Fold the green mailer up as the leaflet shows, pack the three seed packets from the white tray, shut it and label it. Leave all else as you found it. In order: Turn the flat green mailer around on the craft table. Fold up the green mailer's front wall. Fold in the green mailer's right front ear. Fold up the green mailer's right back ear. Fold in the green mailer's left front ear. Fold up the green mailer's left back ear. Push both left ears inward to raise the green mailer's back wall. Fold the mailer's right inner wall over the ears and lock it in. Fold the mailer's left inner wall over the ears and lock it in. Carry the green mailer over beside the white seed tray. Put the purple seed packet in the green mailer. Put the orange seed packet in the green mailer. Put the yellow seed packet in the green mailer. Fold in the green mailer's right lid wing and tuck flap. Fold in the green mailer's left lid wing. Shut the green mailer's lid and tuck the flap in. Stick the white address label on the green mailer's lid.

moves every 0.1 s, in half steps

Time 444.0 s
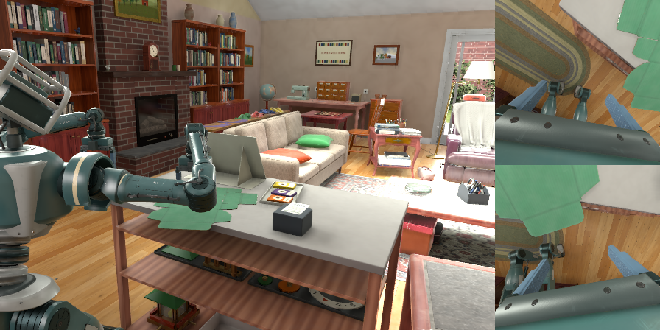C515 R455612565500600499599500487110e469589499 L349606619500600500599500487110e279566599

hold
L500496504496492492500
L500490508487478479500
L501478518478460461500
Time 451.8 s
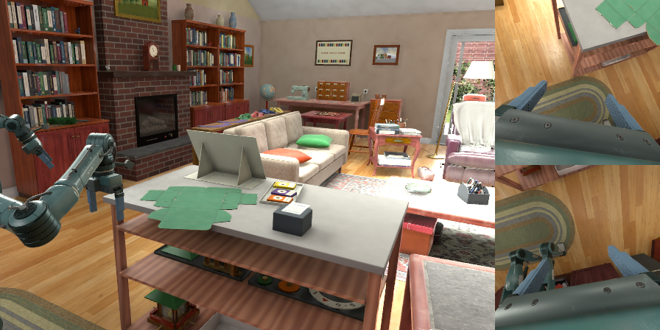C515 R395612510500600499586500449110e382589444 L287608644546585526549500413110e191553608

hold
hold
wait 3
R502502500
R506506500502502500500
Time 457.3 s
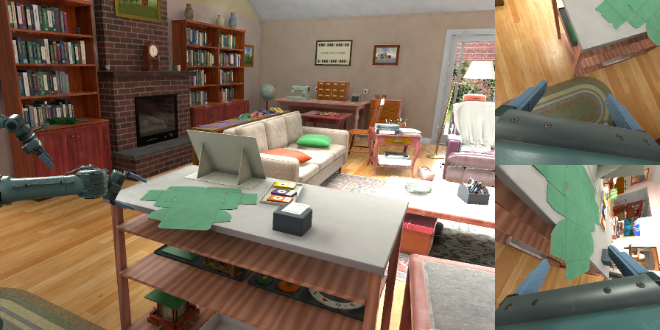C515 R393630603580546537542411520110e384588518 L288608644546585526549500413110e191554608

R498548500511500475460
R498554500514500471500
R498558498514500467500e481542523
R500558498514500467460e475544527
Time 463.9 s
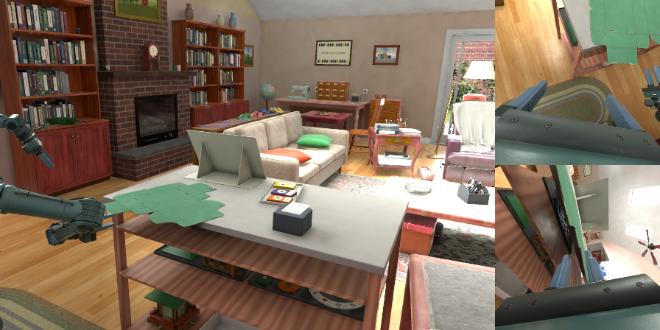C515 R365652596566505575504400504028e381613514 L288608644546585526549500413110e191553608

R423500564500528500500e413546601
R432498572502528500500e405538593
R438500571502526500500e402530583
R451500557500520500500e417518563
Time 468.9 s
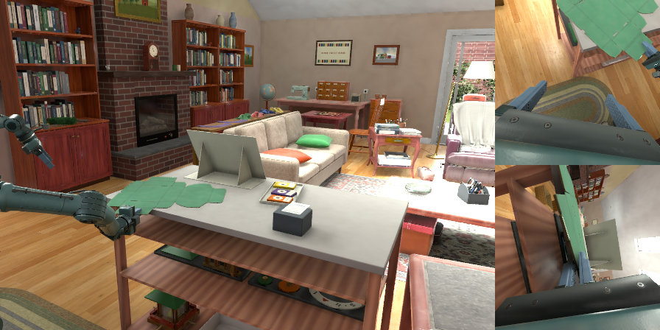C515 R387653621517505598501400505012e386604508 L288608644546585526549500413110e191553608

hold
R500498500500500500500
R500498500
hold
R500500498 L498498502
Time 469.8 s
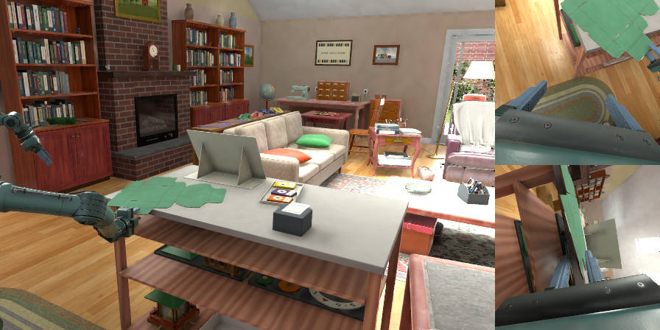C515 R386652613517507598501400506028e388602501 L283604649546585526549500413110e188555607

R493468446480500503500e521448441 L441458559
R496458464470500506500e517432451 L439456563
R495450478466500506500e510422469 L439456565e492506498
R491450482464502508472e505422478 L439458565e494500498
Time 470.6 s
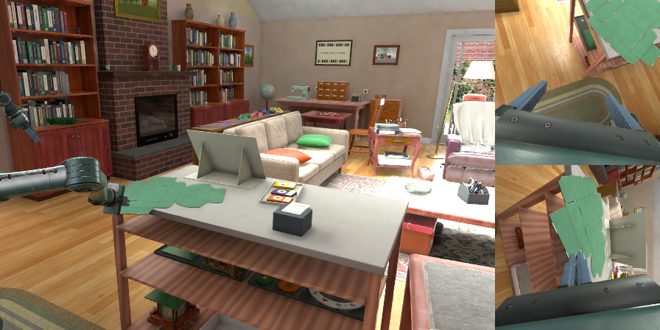C515 R380635599516549585513413548000e391571489 L257586676546585526550500413110e185556606

R462474468471512520500e484436501 L443456561
R458476466473514521500e486452499 L447458557
R454480462473516521500e490466497 L458468544
R450482463473516521500e494480496 L470478532
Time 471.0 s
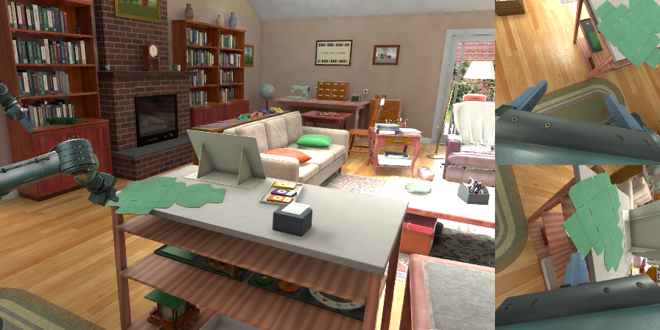C515 R371630591515568572530428562000e388560488 L246577688546585526550500413110e192554608

R450482463473516521500e498492496 L485488517
R452482463473514521500e498498500
R452482463473514521500e502506502 L500500502
R450482463473514521500e500500506
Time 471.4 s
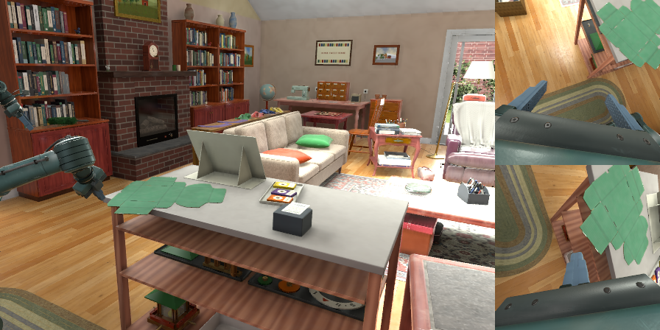C515 R361626583511583555547447571000e388560488 L244576690546585527550500413110e194554609

R452482463473516521500
R452480465473516521500
R450478465473516521500
R452480465475514521500
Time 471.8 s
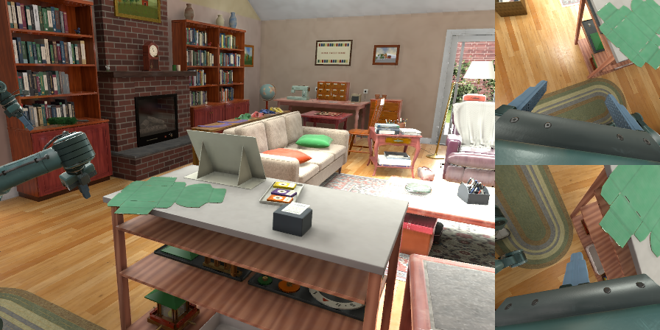C515 R350621575502593537562469573000e386556491 L244576690546585527550500413110e194554609

R458484468477512519500
R465486474481510515500
R479492483488506509500
R494498494
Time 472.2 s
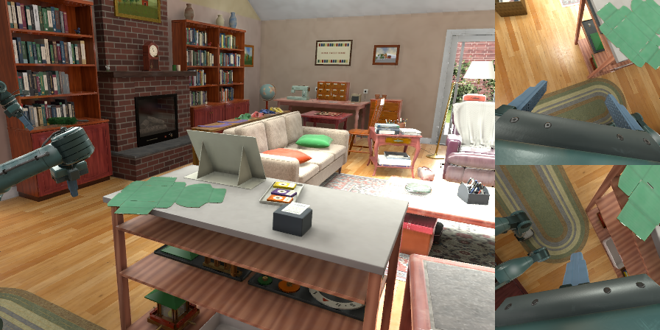C515 R343618569495597524569486571000e385554492 L244576690546585527550500414110e194554609

hold
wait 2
R500500500
R500496500e498490498 L500496500
R500482500e498476498 L500482500e502484502
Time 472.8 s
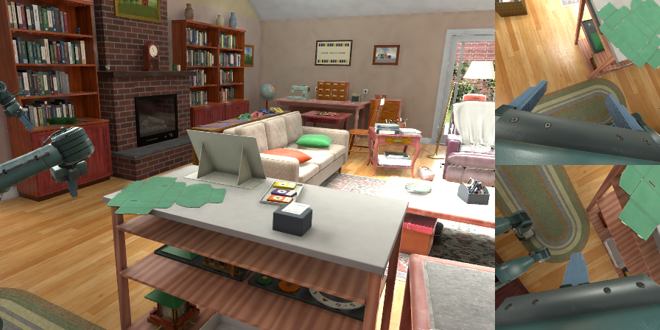C515 R343618569494597524569486571000e385553492 L244576690546585527550500414110e194554609

R500464500e498464500 L500464500e504466502
R500452500e500458500 L500454500e506456500
R500452500e500458498 L500452500e506456500
R500458500e500460500 L500456500e504460502
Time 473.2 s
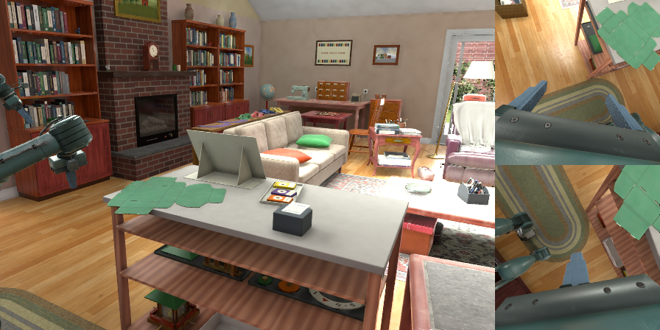C515 R343609569494597524569486571000e385545492 L244567690546585527550500413110e195546609

R500462500e500460500 L500462500e500462502
R500474500e502464502 L500474500e492466500
Re502480502 L498490500e492482500
R500500500 Le494496500
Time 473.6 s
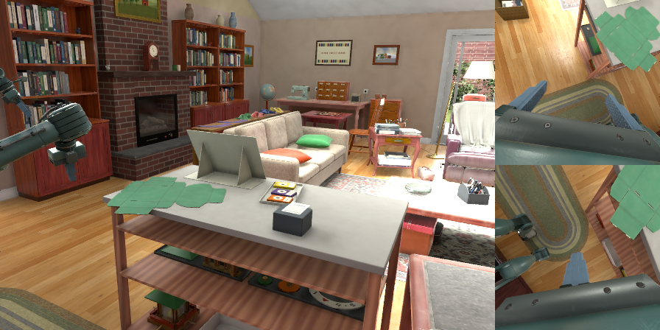C515 R343603569495597524569486571000e385538492 L244561690546585527550500414110e194539609

R500500500
hold
hold
hold
B501501499
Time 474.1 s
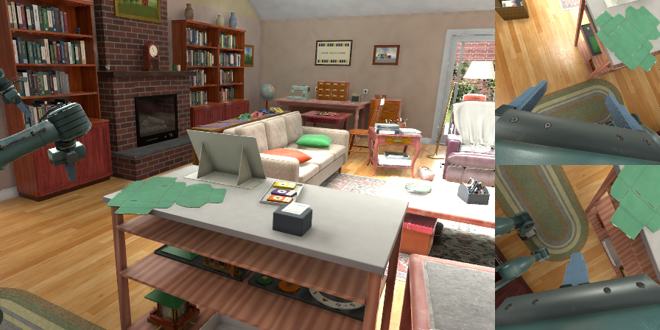C515 R343603569494597524569486571000e385538492 L244561690546585527550500414110e194539609

B502503497
B503506495
B504508493
B505510490
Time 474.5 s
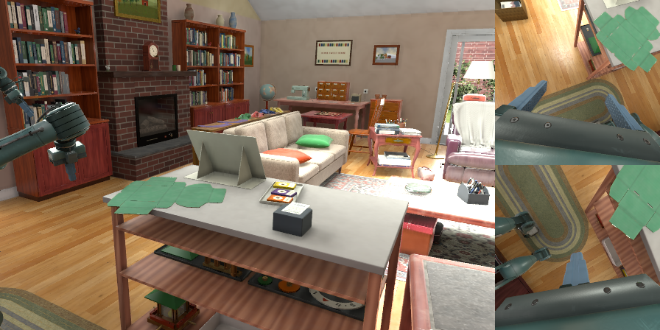C515 R343603570495597524570486570000e383538493 L245561693546585526549500413110e194539612

B506512488
B508514487
B509516485
B510518483
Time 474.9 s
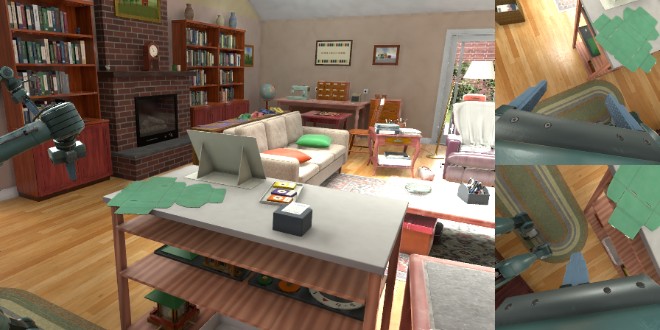C515 R342603573496597524573486567000e380538494 L249561699547585525546500411110e195539620

B510520481
B511522480
B513524478
B514525477
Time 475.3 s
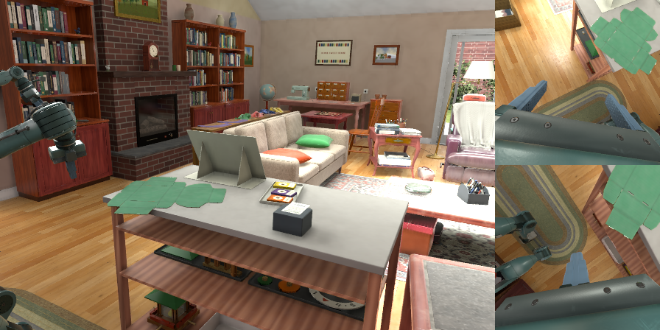C515 R341603577497597525577486562000e373538495 L256561709549585521539500408110e197539633

B515527475
B515528473
B516530471
B517531470
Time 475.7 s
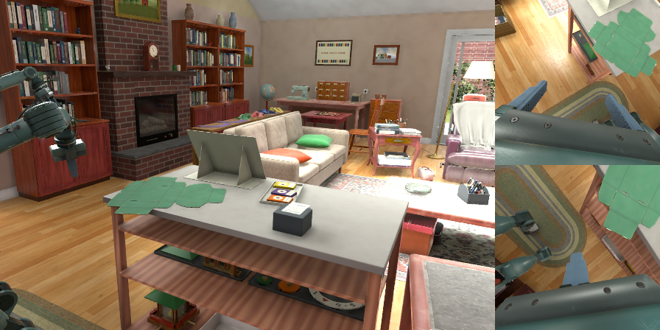C515 R339603582499597525582486555000e366538498 L266561721550585517532500405110e201539649

B518533469
B519534469
B520535467
B520536466
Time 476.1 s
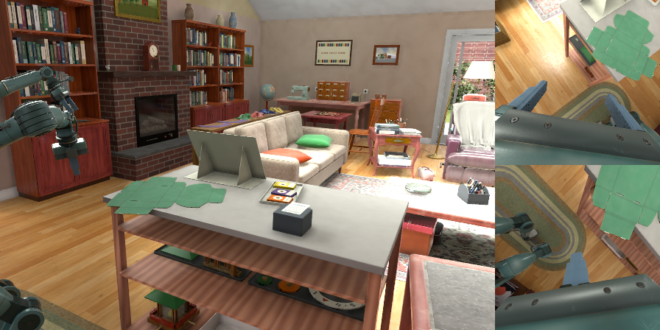C515 R339603588502597525586486548000e357538503 L277561732552585513524500403110e207539669

B520537465
B521538465
B521539464
B522539463
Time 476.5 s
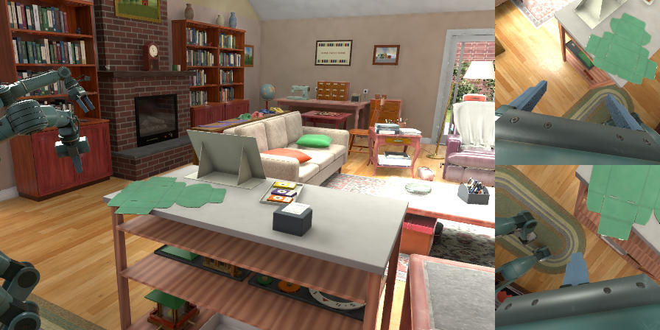C515 R338603596504597524592486538000e347538508 L295561747553585507512500401110e216539689

B522539462
B522540462
B522541462
B523541462
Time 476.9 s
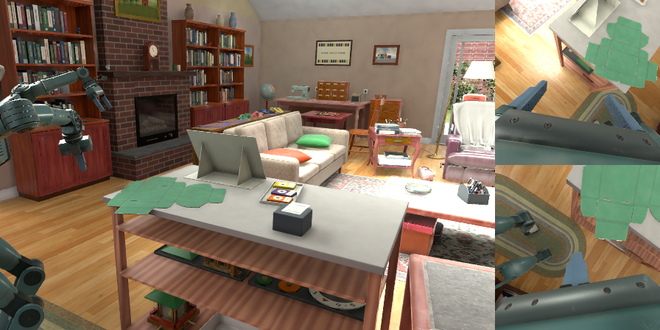C515 R339603604507597524595486527000e338538515 L313561759553585501500500400110e228539710

B523540462
B523540462
B522540462
B522540462
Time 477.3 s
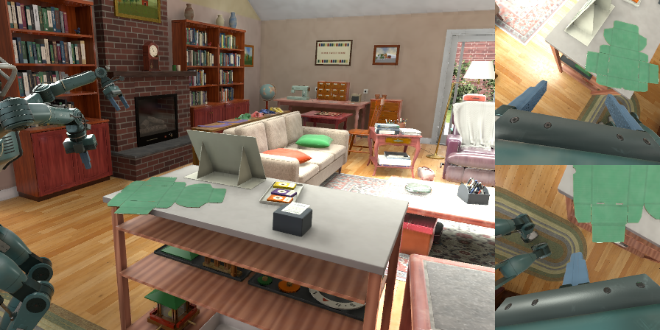C515 R341603612510597523598486516000e330538524 L332561768553585495489500401110e243539730

B522540462
B522539463
B522538464
B521538465
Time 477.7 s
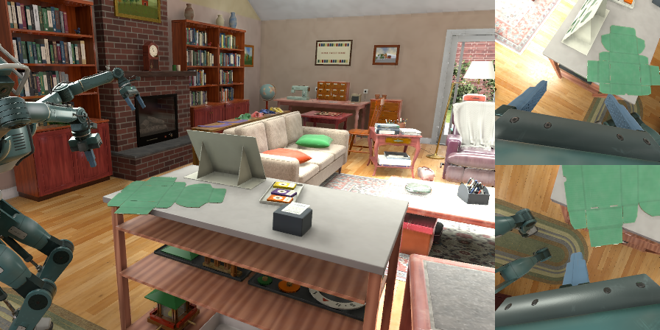C515 R343603619512597522599486505000e322538533 L352561775552585489478500402110e259539747

B520537465
B520536466
B519535467
B519534468
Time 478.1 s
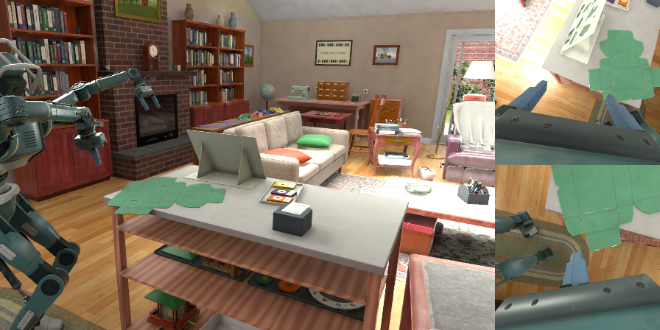C515 R346603624514597520599486496000e317538542 L368561779551585484470500405110e275539762

B518532469
B517531471
B516530472
B515528473
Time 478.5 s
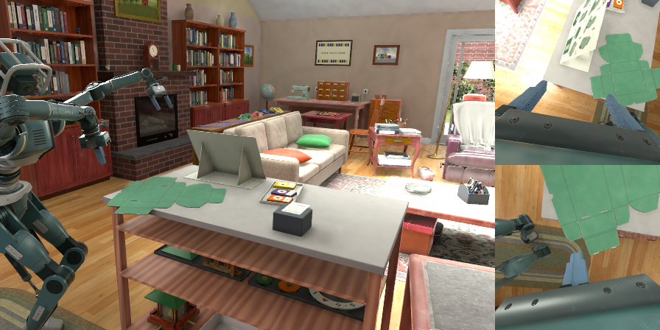C515 R349603630516597519598486487000e312538550 L387561782549585479460500408110e290539772

B515527475
B514525477
B513524478
B511522479
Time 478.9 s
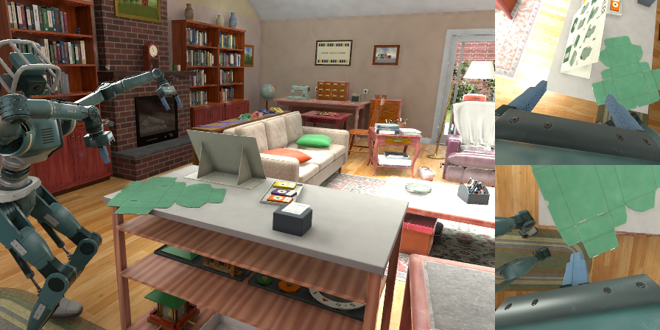C515 R352603634517597518597486480000e309538557 L400561783547585476454500411110e304539780

B510520481
B509517484
B509516486
B508514487
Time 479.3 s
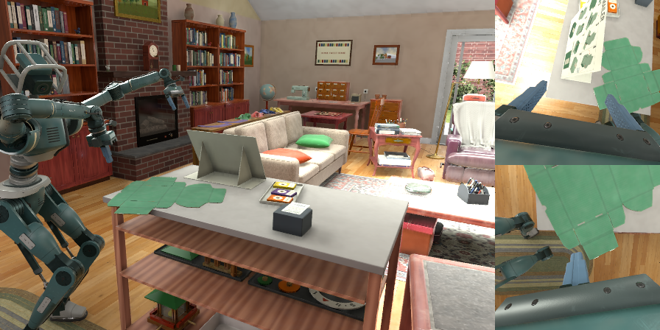C515 R353603636518597517596486476000e308538562 L408561783546585474450500413110e313539785

B506512488
B505510491
B504508493
B503505495
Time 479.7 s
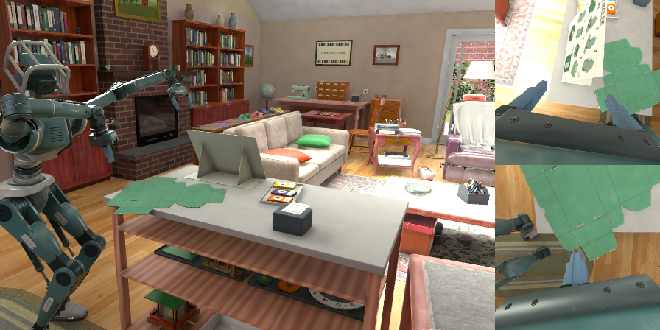C515 R355603638519597516595486473000e307538565 L414561783545585472448500415110e319539788

B502503497
hold
hold
L498502498500500500485
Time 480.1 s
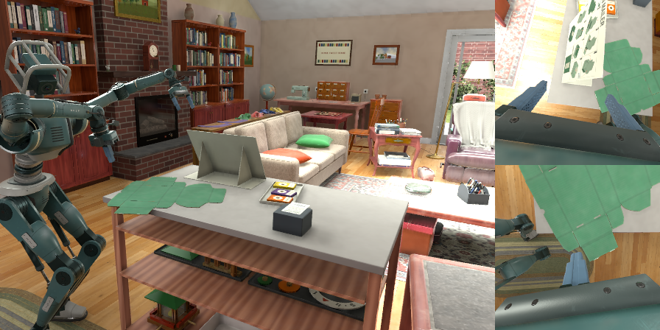C515 R355603638519597516595486472000e307538565 L415561783545585472447500415110e320539788

L487510489500498502500
L475520475502494504500
L458534460502492508500
L445542445503490510500
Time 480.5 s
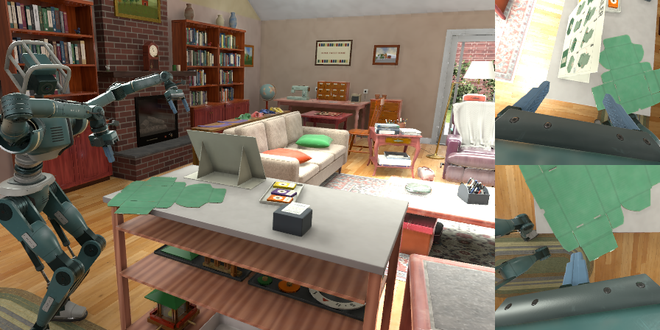C515 R355603638519597516595486472000e307538565 L408566776543587475451499413097e314540794

L439548437503488510500
L434552433503488512500e461504526
L432552432503488512500e471500518
L434552431503488512500e479500511
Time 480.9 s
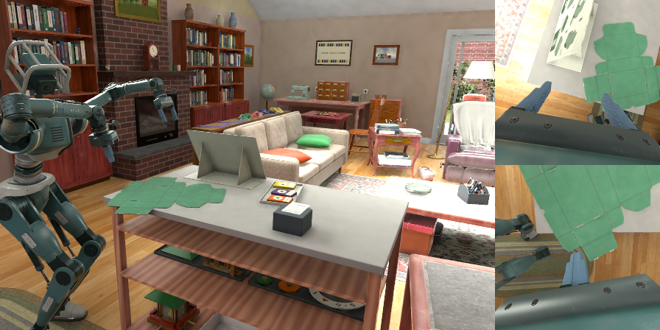C515 R355603638519597516595486472000e307538565 L396576764539590481459498409095e306541800

L438554431503488512500
L444558429505488512495
L452562427505488512500
L462566426503488514500
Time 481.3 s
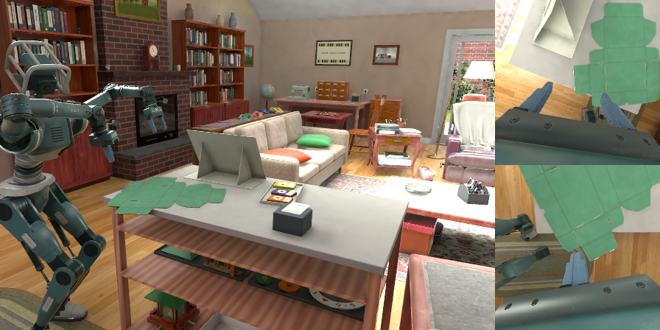C515 R355603638519597516595486472000e307538565 L384588748533593487467498406090e306541800

L476568423503488512500
R500502502 L488570423503488510500
R495516510498498502500 L500570424503490510500
R489532521496494504500 L510572425503490510500
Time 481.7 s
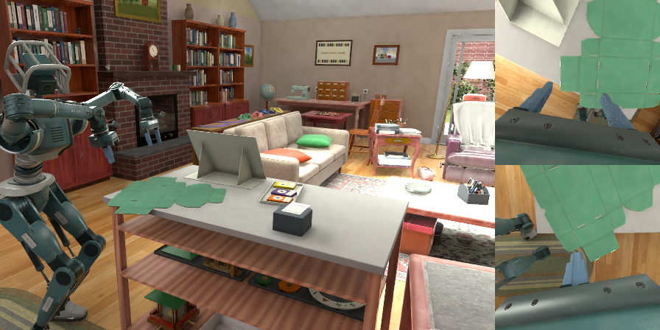C515 R354605640518597515596487474000e308538566 L381605730525596492477498403090e317539791

R484552535494492506500 L518572425501490510500
R478568545492490506500 L522572427501490510500e570508426
R473578552490488509500 L524572429502490508500e566514422
R473580554489488511500 L524572429502490508500e562524419
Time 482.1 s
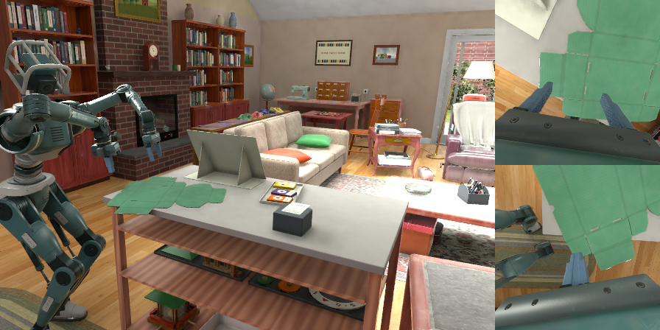C515 R349620649511599510598491482000e318539575 L386621714518598495484498401090e332541775

R473582556489488511500 L524572427502490508500e558534417
R473582556490488509500 L524572427502490508500e551540415
R473582554490488509500 L524570427502490508500e545548415
R475580551490488509500 L524570431500490508500e538554418
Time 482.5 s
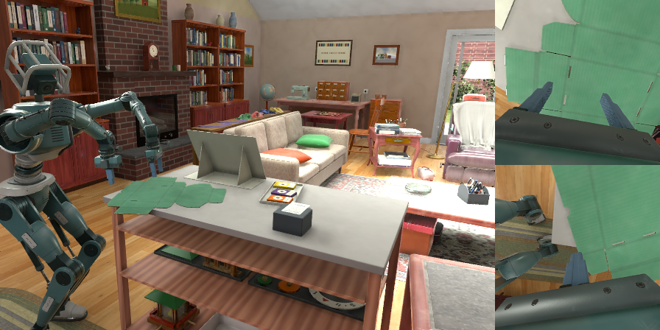C515 R344635659504600504599496490000e332544592 L390634700513599498491500400090e343549756

R480574543492490506500 L519570441500492506500e528552426
R486568529496492504500 L514566457500496504500
R491554515498496502500 L509556475500498502500
R496542504e511524517 L504546492
